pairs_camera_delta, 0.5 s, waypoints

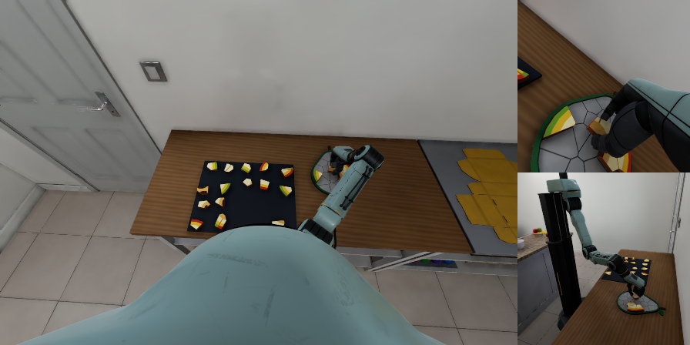R 348 -22 936, -1 56 83, 0 -83 56, 16, tips 20 31 149, 20 80 150, 8 54 76, -14 52 67. Base. Camera 1675, 0 -55 -83

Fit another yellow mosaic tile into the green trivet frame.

position x=+18 y=-5 z=+16 rotation rx=+0.5 ry=+2.1 rz=+2.2 grip=-15 thumb thumb_x=+1 thumb_y=+13 thumb_z=-2 index index_x=+2 index_y=-12 index_z=-3 middle middle_x=+0 middle_y=+0 middle_z=+0 ring ring_x=+0 ring_y=+0 ring_z=+0 | base forward=+0 left=+0 turn_left=+0.0
